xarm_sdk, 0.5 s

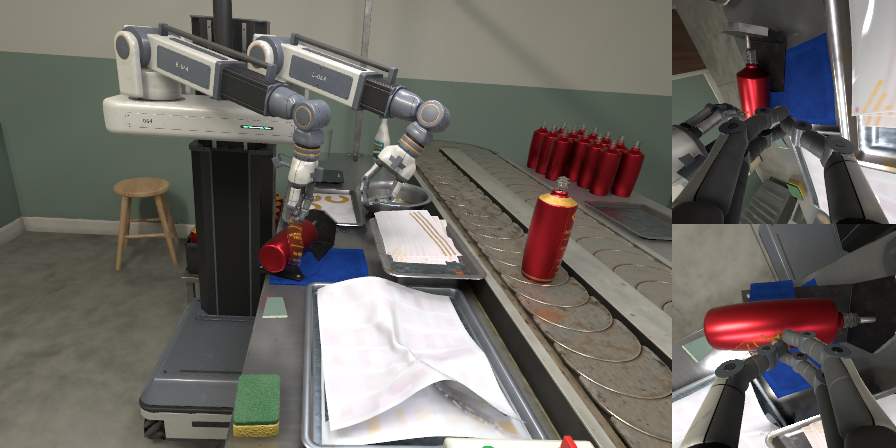R 341 245 136, -6 -10 -99, -93 38 2, 0, tips 0 -5 144, 12 6 147, -12 -1 145. L 326 415 181, -1 -53 -85, 33 80 -51, 0, tips 0 4 143, 12 -3 146, -12 -3 146. Camera 1325 284 529, -92 5 -38, 3 100 7
right.set_servo_cartesian([341.1, 244.7, 136.3, 178.9, -6.9, -112.1])
right.set_gripper_position(0)
right.move_thumb(0.0, -4.8, 144.4)
right.move_index(11.5, 5.7, 146.6)
right.move_middle(-11.5, -0.9, 145.4)
left.set_servo_cartesian([325.5, 414.5, 180.7, -149.0, 9.5, 163.4])
left.set_gripper_position(0)
left.move_thumb(0.0, 4.4, 143.2)
left.move_index(11.5, -3.3, 146.0)
left.move_middle(-11.5, -3.4, 146.0)

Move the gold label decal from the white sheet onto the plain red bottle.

right.set_servo_cartesian([355.5, 241.1, 170.8, 179.1, -5.4, -112.1])
right.set_gripper_position(1)
right.move_thumb(0.0, 3.8, 139.9)
right.move_index(11.5, -2.9, 142.9)
right.move_middle(-11.5, -6.5, 142.7)
left.set_servo_cartesian([325.6, 414.6, 180.6, -149.0, 9.5, 163.4])
left.move_thumb(0.0, 4.4, 143.6)
left.move_index(11.5, -2.9, 145.9)
left.move_middle(-11.5, -3.2, 145.6)
